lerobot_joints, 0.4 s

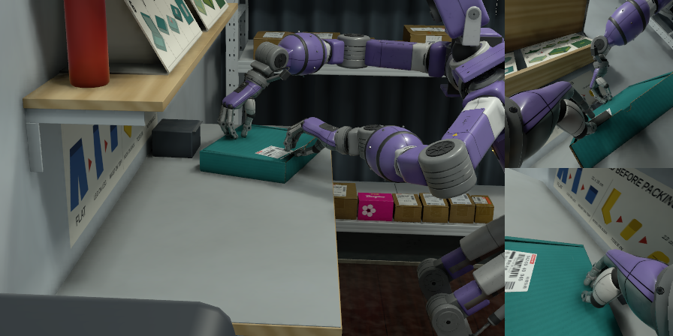R joints 125 28 -87 73 -99 56 -162, 684 -57 69, -2 5 -100, 87 50 1, 12, tips 15 35 123, 21 61 125, 4 63 124, -13 65 121. L joints 93 63 -80 134 -18 -41 88, 532 79 74, 63 -36 -69, -60 34 -73, 8, tips 15 -35 124, 21 -58 125, 4 -59 125, -12 -55 122. Torso joints 279. Base. Camera 514 1906 655, 6 -94 -33, -100 -7 1
{"right_j1.pos": 125.3, "right_j2.pos": 28.2, "right_j3.pos": -86.8, "right_j4.pos": 73.0, "right_j5.pos": -99.0, "right_j6.pos": 55.9, "right_j7.pos": -161.9, "right_grip.pos": 12, "right_thumb_x.pos": 15.2, "right_thumb_y.pos": 35.3, "right_thumb_z.pos": 123.2, "right_index_x.pos": 20.8, "right_index_y.pos": 61.1, "right_index_z.pos": 124.7, "right_middle_x.pos": 4.2, "right_middle_y.pos": 63.3, "right_middle_z.pos": 123.8, "right_ring_x.pos": -12.6, "right_ring_y.pos": 64.6, "right_ring_z.pos": 121.5, "left_j1.pos": 93.2, "left_j2.pos": 63.5, "left_j3.pos": -80.2, "left_j4.pos": 134.4, "left_j5.pos": -18.3, "left_j6.pos": -40.7, "left_j7.pos": 88.4, "left_grip.pos": 8, "left_thumb_x.pos": 15.3, "left_thumb_y.pos": -35.4, "left_thumb_z.pos": 123.9, "left_index_x.pos": 21.0, "left_index_y.pos": -58.1, "left_index_z.pos": 125.2, "left_middle_x.pos": 4.1, "left_middle_y.pos": -59.1, "left_middle_z.pos": 125.1, "left_ring_x.pos": -12.2, "left_ring_y.pos": -55.5, "left_ring_z.pos": 122.1, "t1.pos": 279.5, "forward.pos": 0.0, "left.pos": 0.0, "turn_left.pos": 0.0}

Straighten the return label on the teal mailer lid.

{"right_j1.pos": 124.9, "right_j2.pos": 28.1, "right_j3.pos": -87.0, "right_j4.pos": 72.6, "right_j5.pos": -98.8, "right_j6.pos": 56.0, "right_j7.pos": -162.1, "right_grip.pos": 23, "right_thumb_x.pos": 14.7, "right_thumb_y.pos": 29.1, "right_thumb_z.pos": 124.4, "right_index_x.pos": 20.8, "right_index_y.pos": 64.5, "right_index_z.pos": 125.7, "right_middle_x.pos": 4.3, "right_middle_y.pos": 65.6, "right_middle_z.pos": 126.4, "right_ring_x.pos": -12.7, "right_ring_y.pos": 64.8, "right_ring_z.pos": 121.5, "left_j1.pos": 92.6, "left_j2.pos": 63.8, "left_j3.pos": -79.5, "left_j4.pos": 134.5, "left_j5.pos": -19.5, "left_j6.pos": -40.4, "left_j7.pos": 89.1, "left_grip.pos": 0, "left_thumb_x.pos": 15.4, "left_thumb_y.pos": -42.0, "left_thumb_z.pos": 124.6, "left_index_x.pos": 21.0, "left_index_y.pos": -50.5, "left_index_z.pos": 125.6, "left_middle_x.pos": 4.2, "left_middle_y.pos": -51.9, "left_middle_z.pos": 125.1, "left_ring_x.pos": -12.2, "left_ring_y.pos": -51.2, "left_ring_z.pos": 122.0, "t1.pos": 279.3, "forward.pos": 0.1, "left.pos": 0.0, "turn_left.pos": 0.0}
